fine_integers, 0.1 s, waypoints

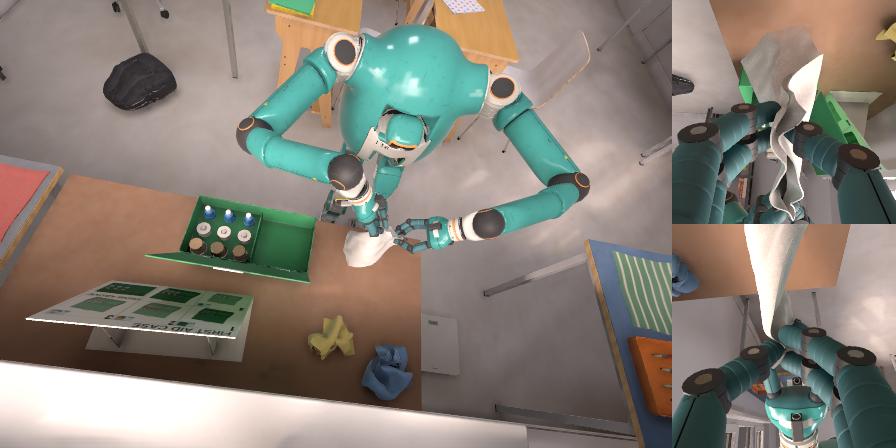R 467 -53 327, 3 58 -81, -100 6 1, 0, tips 0 -9 146, 12 4 147, -12 4 147. L 464 23 264, 0 -68 -73, 100 0 0, 0, tips 0 5 146, 12 -10 146, -12 -10 147. Base. Camera 839 -263 1028, -45 12 -89, -11 98 18
46663,-5284,32727,-18082,19172,5839,0,0,-902,14646,1152,408,14748,-1152,400,14746,46379,2265,26432,17812,17824,-7066,0,0,490,14591,1151,-1014,14648,-1151,-1005,14657,0,0,0

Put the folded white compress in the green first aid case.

46691,-5333,32728,-18375,19140,5747,17,0,153,14185,1151,-386,14409,-1152,-491,14392,46478,2893,27729,18817,18834,-5806,0,0,191,14548,1152,-514,14648,-1151,-505,14657,0,1,-1
